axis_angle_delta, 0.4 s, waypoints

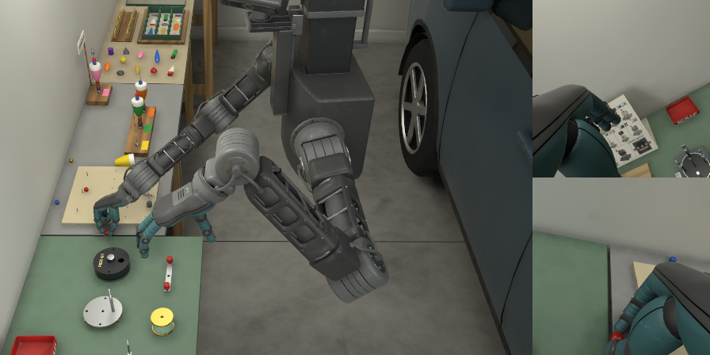R 596 -53 15, 12 25 -96, 88 -47 -1, 3, tips 16 34 125, 16 60 126, 6 44 74, -10 40 66. L 382 529 552, 0 0 -100, -100 0 0, 96, tips 15 12 123, 21 -106 124, 4 -106 125, -13 -107 122. Base. Camera 375 1339 1389, -14 -75 -65, -99 15 4

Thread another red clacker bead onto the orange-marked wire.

right position: 0.0 0.0 0.0; gripper: 0.0; thumb: 0.0 0.4 -0.2; index: 0.0 -0.3 -0.1; middle: 0.0 0.0 -0.3; ring: 0.0 0.0 -0.3
left position: 0.0 0.0 0.0
base: 0.0 0.0 0.0
